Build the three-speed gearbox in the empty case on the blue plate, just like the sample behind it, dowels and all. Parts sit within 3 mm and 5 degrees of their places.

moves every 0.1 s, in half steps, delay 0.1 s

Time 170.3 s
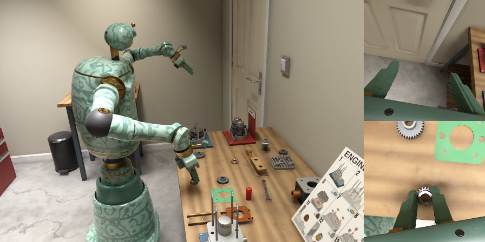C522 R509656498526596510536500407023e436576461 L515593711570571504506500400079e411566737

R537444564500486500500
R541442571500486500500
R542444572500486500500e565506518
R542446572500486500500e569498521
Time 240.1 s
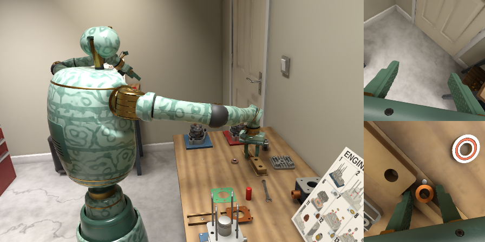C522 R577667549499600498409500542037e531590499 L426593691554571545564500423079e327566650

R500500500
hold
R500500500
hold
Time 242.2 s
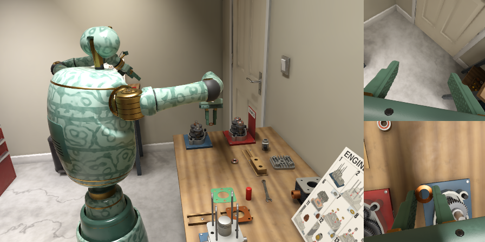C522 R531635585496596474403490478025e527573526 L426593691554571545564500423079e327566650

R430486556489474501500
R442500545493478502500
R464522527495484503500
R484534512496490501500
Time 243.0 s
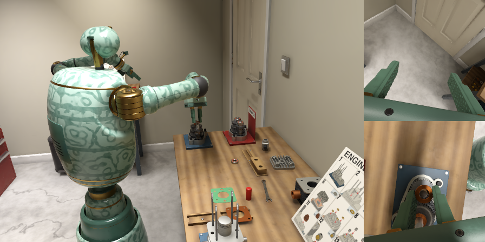C522 R516637597502594465410486458025e517574545 L426593691554571545564500423079e327566650

R501504503
R503510503
R501512503
R500512500
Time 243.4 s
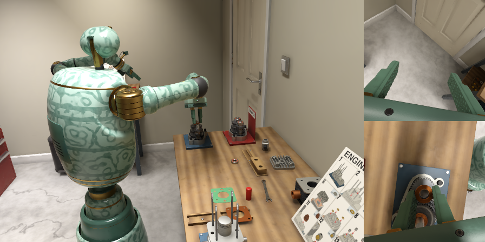C522 R516639598502594465410486458025e516575546 L426593691554571545564500423079e327566650

R498512499
R500512500
R500512500
R498512499
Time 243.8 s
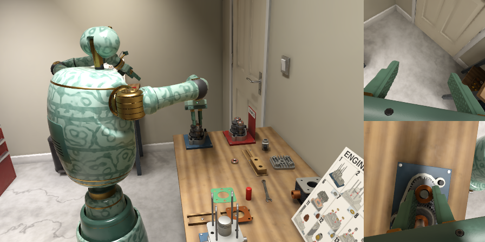C522 R516641598502594465410486458025e516576546 L426593691554571545564500423079e327566650

hold
R501502498
hold
hold
R498506499
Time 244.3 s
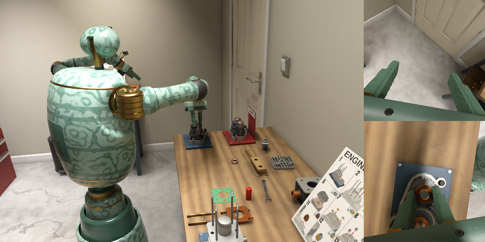C522 R516643598502594465410487458025e516578546 L426593691554571545564500423079e327566650

R498512499
R498514499
R498512499
hold
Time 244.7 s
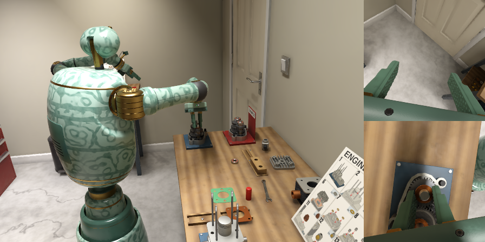C522 R516645598502594465410486458025e516579546 L426593691554571545564500423079e327566650

hold
hold
R499502497499500502510
hold
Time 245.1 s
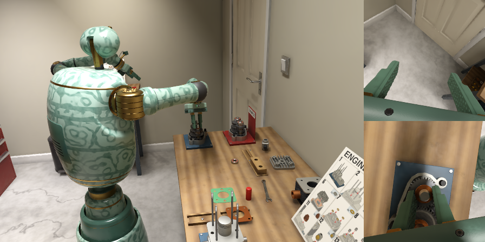C522 R516645598503594465410487458025e515579546 L426593691554571545564500423079e327566650

R501498498500500500500
R501476498501500498500
R501452498501500496530
R503446497503498497500
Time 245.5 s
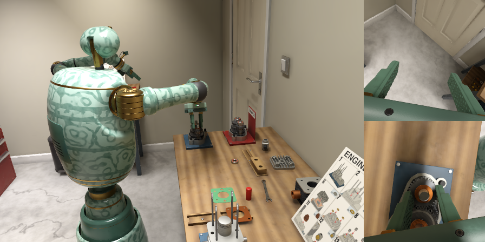C522 R516644598503594465410487458035e516578546 L426593691554571545564500423079e327566650

R507458490503496497500
R524482470501488498500
R541504450501482498500
R553522431503476499500
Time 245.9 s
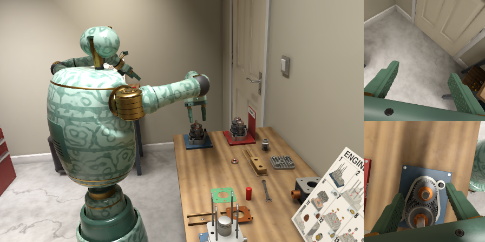C522 R518635595506594467412490454065e519572542 L426593691554571545564500423079e327566650

R558530422505472497500
R560534420505472497500
R560536420503472499500
R559536420503472499500
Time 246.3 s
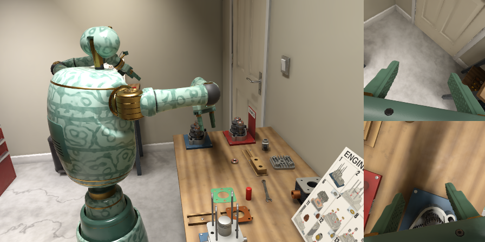C522 R531641579514595472422493437065e528578524 L426593691554571545564500423079e327566650

R561538419504470499500
R561538419504470499500
R561538419503472499500
R559538420503472497500
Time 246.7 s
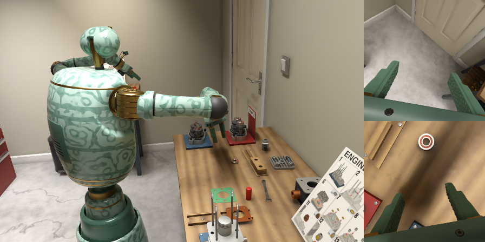C522 R543649563519596479438495422065e531585503 L426593691554571545564500423079e327566650

R557536424504472499500
R547530435504476499500
R536522453504482499500
R518512474503490499500
